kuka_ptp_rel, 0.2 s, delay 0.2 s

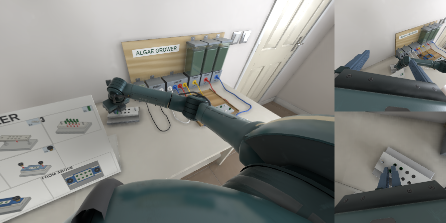R joints 66 10 -66 74 -134 74 31, 613 16 922, 46 23 -86, 43 -90 0, 8. L joints 98 54 -35 122 -97 86 23, 413 173 1360, 82 -46 -35, -56 -79 -26, 110. Torso joints 394. Base. Head -26 43. Camera 103 -36 1327, 65 -32 -69, -44 -90 0

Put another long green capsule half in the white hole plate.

R: PTP_REL {A1 -0.01, A2 -0.02, A3 0.01, A4 -0.09, A5 0.03, A6 -0.04, A7 -0.06}
R: GRIP(7.4)
L: PTP_REL {A1 -0.01, A2 -0.05, A3 -0.05, A4 -0.05, A5 -0.05, A6 -0.01, A7 -0.02}
